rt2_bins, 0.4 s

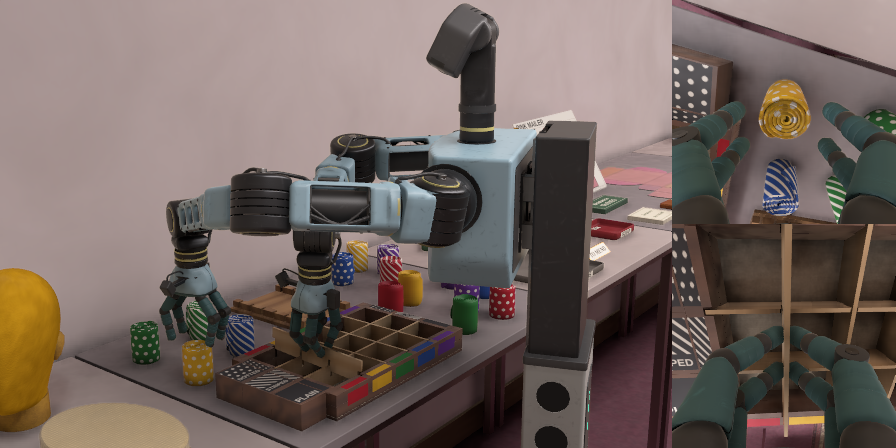R 315 143 895, 4 -7 -100, -35 -93 5, 0, tips 19 -5 131, 19 9 131, -19 9 130, -19 -6 130. L 531 194 917, 0 0 -100, 100 -9 0, 65, tips 19 41 131, 19 -41 131, -19 -41 131, -19 41 131. Base. Camera -239 1597 1536, 32 -91 -25, -94 -33 -2

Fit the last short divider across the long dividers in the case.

0 126 128 120 129 133 128 254 128 128 128 128 128 128 128 128 128 128 128 128 128 128 128 128 128 128 106 128 128 128 128 128 128 128 128 128 128 128 128 128 128 128
